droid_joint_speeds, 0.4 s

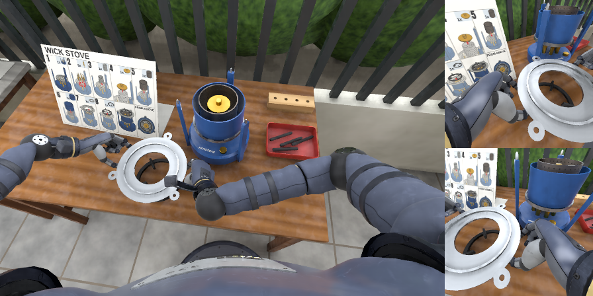R joints 43 16 -102 106 -10 -78 139, 393 89 94, 19 54 -82, 94 -33 0, 32, tips 14 14 124, 15 79 125, 6 43 74, -10 40 66, -21 39 59. L joints 23 56 -45 77 115 -48 -33, 479 290 95, -26 -51 -82, -89 45 0, 33, tips 14 -14 124, 15 -79 125, 7 -44 74, -10 -40 66, -22 -39 60. Torso joints 782. Base. Head -5 60. Camera 117 -5 737, 50 -4 -87, -9 -100 0

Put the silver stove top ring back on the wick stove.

[0.21, 0.09, 0.19, 0.46, 0.29, -0.32, -0.20, 0.67, 0.002, 0.000, 0.000, -0.003, 0.000, 0.000, 0.000, 0.000, 0.000, 0.000, 0.000, 0.000, 0.000, 0.000, 0.000, 0.19, 0.25, -0.01, 0.42, -0.09, -0.04, 0.48, 0.67, 0.000, 0.000, 0.000, 0.000, 0.000, 0.000, 0.000, 0.000, 0.000, 0.000, 0.000, 0.000, 0.000, 0.000, 0.000, 0.003, 0.000, 0.000, 0.000, 0.00, 0.00]
